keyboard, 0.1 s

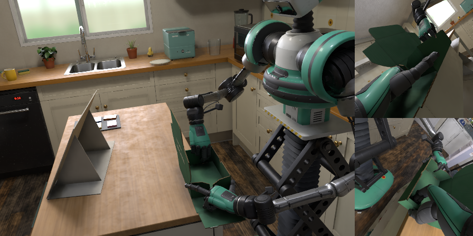R 54 621 1063, -8 97 22, 22 24 -95, 4, tips 16 39 124, 23 58 123, 6 58 122, -10 42 56, -21 40 55. L 55 676 822, -47 80 38, 61 60 -52, 0, tips 113 -54 57, 21 -44 62, 6 -46 60, -19 -145 97, -24 -37 54. Base. Camera 1516, -3 39 92, 100 8 0

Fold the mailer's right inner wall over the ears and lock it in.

R> a1 f1 x4 ring -1 1 -1
